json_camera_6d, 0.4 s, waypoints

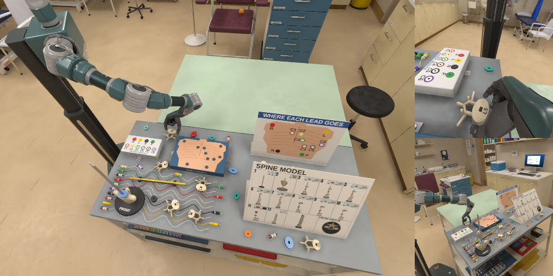R -202 -46 1190, -16 87 46, -91 -31 26, 39, tips 15 9 125, 15 84 126, 6 43 74, -10 40 67, -21 39 60. Base. Camera 969, -5 -58 -82
{"arm": {"position": [-0.202, -0.046, 1.190], "rotation": [-0.371, 0.375, -0.850, -0.914, -0.308, 0.263], "gripper": 0.039, "thumb": [0.015, 0.009, 0.125], "index": [0.015, 0.084, 0.126], "middle": [0.006, 0.043, 0.074], "ring": [-0.010, 0.040, 0.067], "little": [-0.021, 0.039, 0.060]}, "base": [0.000, 0.000, 0.000]}

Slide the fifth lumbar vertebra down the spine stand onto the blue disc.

{"arm": {"position": [-0.202, -0.040, 1.198], "rotation": [-0.371, 0.376, -0.849, -0.915, -0.306, 0.264], "gripper": 0.039, "thumb": [0.015, 0.010, 0.125], "index": [0.015, 0.084, 0.126], "middle": [0.006, 0.043, 0.074], "ring": [-0.010, 0.040, 0.067], "little": [-0.021, 0.040, 0.060]}, "base": [0.000, 0.000, 0.000]}
